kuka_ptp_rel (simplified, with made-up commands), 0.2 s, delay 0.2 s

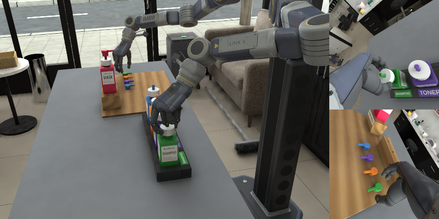R joints 68 64 -70 36 97 -74 -86, 494 -526 57, 0 0 -100, 73 68 0, 53, tips 15 13 124, 24 81 125, 6 81 125, -10 40 66, -22 39 59. L joints 66 87 -107 111 44 -61 75, 485 278 155, -1 0 -100, -97 -24 1, 34, tips 16 -21 124, 24 -70 126, 6 -71 125, -10 -40 60, -21 -40 54. Torso joints 647. Base. Camera 683 1043 627, -22 -86 -46, -96 26 -3

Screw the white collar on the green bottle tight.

R: PTP_REL {A1 0.26, A2 -0.11, A3 -0.08, A4 0.55, A5 -0.12, A6 0.05, A7 0.28}
L: PTP_REL {A1 0.36, A2 3.90, A3 -3.16, A4 -3.42, A5 17.52, A6 10.56, A7 -24.57}
L: GRIP(19.0)
L: SET_ring({ring_x 0.1, ring_y -0.5, ring_z -1.0})
L: SET_little({little_x -0.2, little_y -0.5, little_z -1.2})
